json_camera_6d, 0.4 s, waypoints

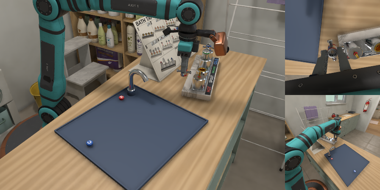R 166 -109 1009, 1 82 58, 31 -55 78, 24. Base. Camera 652, -1 -82 -58
{"arm": {"position": [0.166, -0.109, 1.009], "rotation": [-0.952, -0.172, 0.252, 0.305, -0.550, 0.778], "gripper": 0.024}, "base": [0.000, 0.000, 0.000]}

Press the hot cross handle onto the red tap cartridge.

{"arm": {"position": [0.239, -0.140, 1.048], "rotation": [-0.943, -0.180, 0.278, 0.331, -0.548, 0.768], "gripper": 0.000}, "base": [0.000, 0.000, 0.000]}
